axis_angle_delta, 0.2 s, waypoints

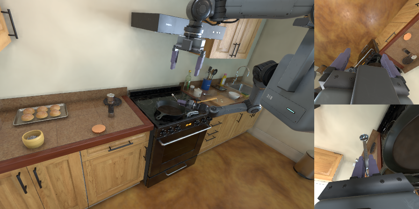R 428 -533 1112, 89 -46 -6, -27 -42 -87, 16. L 558 1 1526, 0 -1 -100, 86 -51 1, 94. Base. Camera 684 598 1669, -5 -88 -47, -99 -1 13

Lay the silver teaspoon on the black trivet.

right position: 2.1 2.6 -0.1; rotation: -0.53 0.45 0.72 9.7; gripper: 0.0
left position: 0.0 0.0 0.0
base: 0.0 0.0 0.0
